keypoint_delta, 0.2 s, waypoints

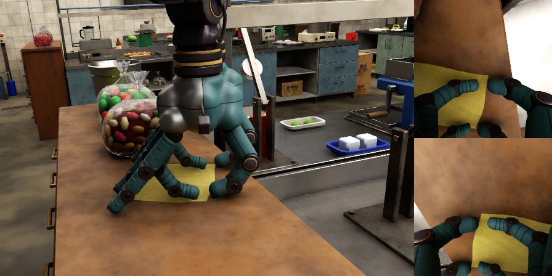R -20 341 667, 0 100 0, -100 0 -7, 17, tips 0 -24 208, 37 160 210, 0 21 211, -37 160 210. L -7 340 809, 0 100 0, 100 0 7, 16, tips 0 24 208, 37 -165 206, 0 -21 210, -37 -165 206. Camera 1374, -1 32 95, 100 4 0

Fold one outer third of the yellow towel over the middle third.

R500506500495501500504501501t500500500i500505495m500500500r500506494 L500503500497501500506501500t500500500i500500500m500500500r500500500
